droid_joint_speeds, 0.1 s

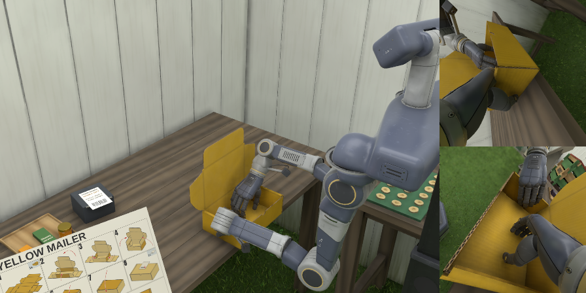R joints -21 37 30 53 20 -85 -91, 528 -39 817, 2 1 -100, 6 100 1, 54, tips 15 12 124, 21 81 126, 4 82 125, -13 82 122, -28 85 109. L joints 5 12 1 79 44 -67 -116, 528 129 823, 58 0 -81, 0 100 -1, 3, tips 16 -42 122, 22 -60 124, 4 -61 124, -12 -61 121, -27 -62 109. Torso joints 649. Base. Camera -273 1141 1904, 54 -68 -50, -78 -62 0

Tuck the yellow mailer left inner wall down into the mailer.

[0.02, 0.03, -0.01, -0.05, -0.01, -0.01, -0.01, 0.34, 0.000, 0.000, 0.000, 0.000, 0.000, 0.000, 0.000, 0.000, 0.000, 0.000, 0.000, 0.000, 0.000, 0.000, 0.000, 0.01, -0.14, 0.01, 0.01, 0.18, 0.25, -0.32, 1.00, -0.002, -0.016, -0.005, -0.005, 0.010, -0.008, 0.000, 0.000, 0.000, 0.000, 0.000, 0.000, 0.000, 0.009, -0.005, -0.001, 0.000, 0.000, 0.00]
